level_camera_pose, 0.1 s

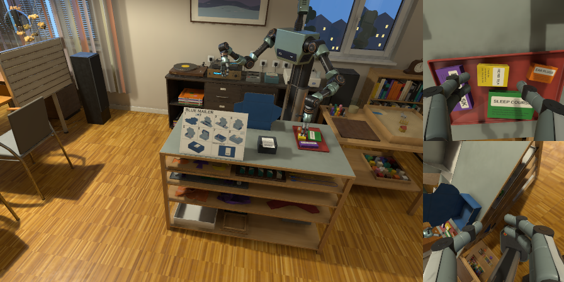R 144 659 2090, 10 85 -51, -44 50 75, 38, tips 0 -28 145, 12 27 146, -12 27 147. L 701 884 1550, 0 100 1, 27 -1 96, 81, tips 0 50 146, 12 -48 147, -12 -48 147. Base. Camera 1754, 2 54 84, 100 -3 0
R536665772510585449456550575038t500500500i500500500m500500500 L675721638500600501527499596081t500500500i500500500m500500500 B500500500

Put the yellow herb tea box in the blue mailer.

Ri500499500 L675724638500600500527500596081
